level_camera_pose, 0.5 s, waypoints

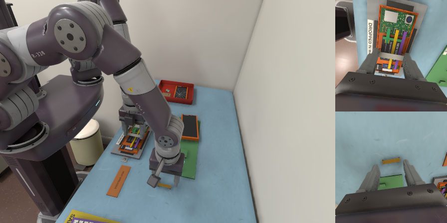R 30 510 344, 3 100 7, -98 1 21, 57. L -102 496 539, 0 100 0, 98 0 -21, 59. Base. Camera 540, 4 57 82, 100 -7 0
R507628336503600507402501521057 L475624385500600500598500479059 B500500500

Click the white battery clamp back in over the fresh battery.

R507627336503600507402501520057 L474624384500600500598500479049
